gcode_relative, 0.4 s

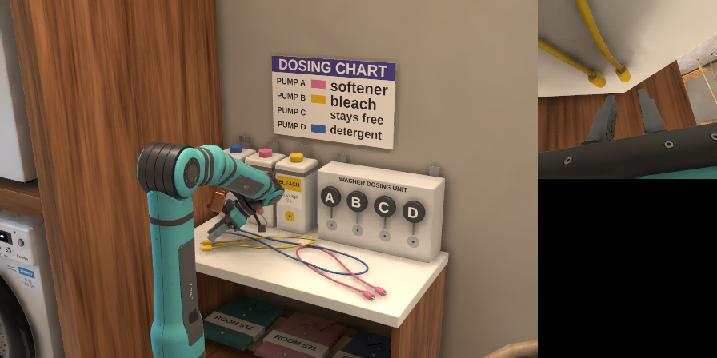R 447 250 55, -53 58 -62, -73 -68 -1, 29. Camera -843 -1021 859, 74 59 -33, 62 -78 -3

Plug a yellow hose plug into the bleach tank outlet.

G91 G1 X-3.4 Y4.8 Z-29.7 A-1.0 B-0.1 C0.5 S29.2
